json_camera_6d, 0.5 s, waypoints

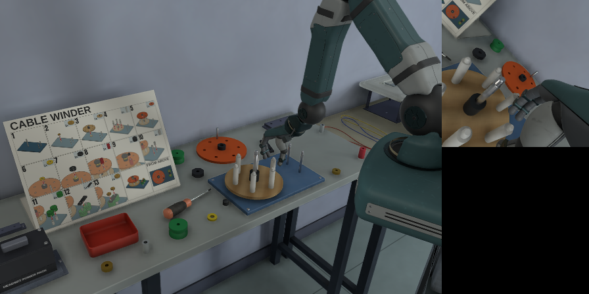R 167 36 1350, -1 86 52, -63 -41 66, 42, tips 15 19 124, 24 75 125, 6 76 125. Base. Camera 787, 3 -87 -49
{"arm": {"position": [0.167, 0.036, 1.350], "rotation": [-0.778, 0.318, -0.542, -0.628, -0.406, 0.663], "gripper": 0.042, "thumb": [0.015, 0.019, 0.124], "index": [0.024, 0.075, 0.125], "middle": [0.006, 0.076, 0.125]}, "base": [0.000, 0.000, 0.000]}

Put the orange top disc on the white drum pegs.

{"arm": {"position": [0.122, -0.028, 1.381], "rotation": [-0.783, 0.307, -0.541, -0.622, -0.409, 0.668], "gripper": 0.045, "thumb": [0.015, 0.018, 0.124], "index": [0.024, 0.077, 0.125], "middle": [0.006, 0.078, 0.125]}, "base": [0.000, 0.000, 0.000]}
